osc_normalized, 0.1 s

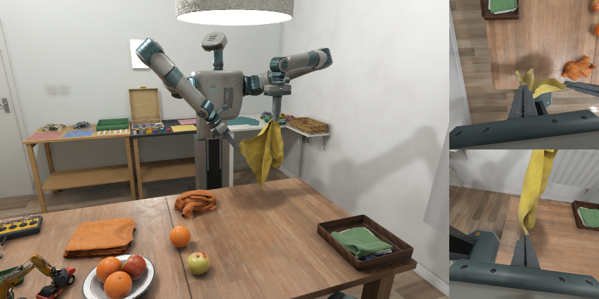R 480 -25 282, 0 62 -78, 100 0 0, 2. L 510 169 424, 0 0 -100, 13 -99 0, 2. Base. Camera 1727 -477 712, -91 28 -32, 30 96 0

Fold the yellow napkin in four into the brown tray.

[-0.011, -0.011, 0.019, -0.049, 0.000, 0.001, 1.00, -0.015, 0.015, -0.023, 0.000, 0.000, 0.095, 1.00, 0.000, 0.000, 0.000]
